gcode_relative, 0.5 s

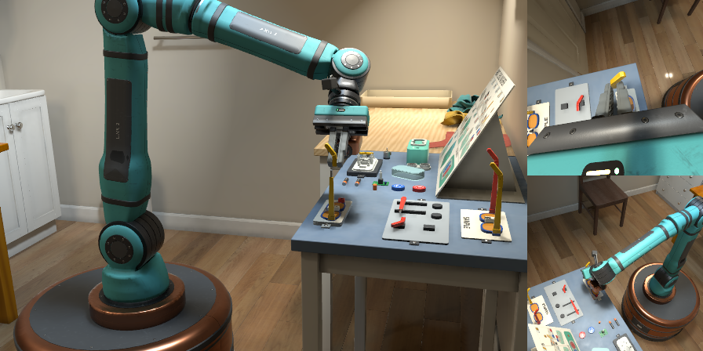R 638 118 136, 28 -62 -73, -91 -41 0, 8. Camera 1307 -836 432, -65 71 -27, 74 67 -3

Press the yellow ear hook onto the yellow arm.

G91 G1 X-1.2 Y-1.0 Z-3.1 A-0.5 B-0.2 C0.0 S0.0
